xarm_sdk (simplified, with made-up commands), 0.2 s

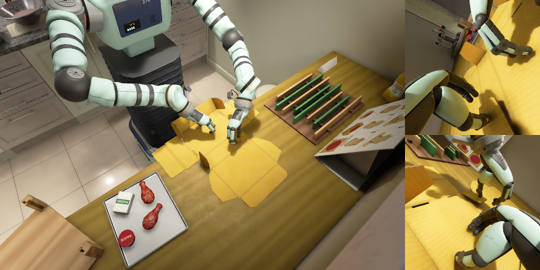R 523 3 761, -4 24 -97, 95 32 4, 41, tips 12 12 105, 18 66 105, 3 66 105. L 647 50 780, 34 -7 -94, -32 93 -19, 32, tips 13 -16 104, 18 -61 105, 3 -61 105. Base. Camera 940 -304 1445, -47 33 -82, 60 80 -3
right.set_servo_cartesian([523.4, 3.4, 761.3, 177.5, -14.0, 109.5])
right.set_gripper_position(432)
right.move_thumb(11.9, 12.3, 104.5)
right.move_index(17.7, 65.6, 105.4)
right.move_middle(3.0, 66.1, 105.1)
left.set_servo_cartesian([647.0, 49.7, 779.7, -168.6, 17.3, -157.7])
left.set_gripper_position(334)
left.move_thumb(13.0, -16.4, 104.2)
left.move_index(17.5, -60.8, 105.3)
left.move_middle(3.3, -60.6, 105.1)
base.move(0.0, 0.0, 0.0)

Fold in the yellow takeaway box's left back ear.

right.set_servo_cartesian([522.6, 2.7, 752.0, 177.7, -14.2, 109.3])
right.set_gripper_position(399)
right.move_thumb(12.9, 14.2, 104.7)
right.move_index(17.6, 65.7, 105.4)
right.move_middle(1.8, 62.5, 105.4)
left.set_servo_cartesian([646.8, 67.4, 798.0, -168.5, 17.1, -157.9])
left.set_gripper_position(257)
left.move_thumb(13.0, -20.4, 104.2)
left.move_index(17.6, -55.8, 105.3)
left.move_middle(3.3, -55.6, 105.1)
base.move(0.0, 0.1, 0.0)
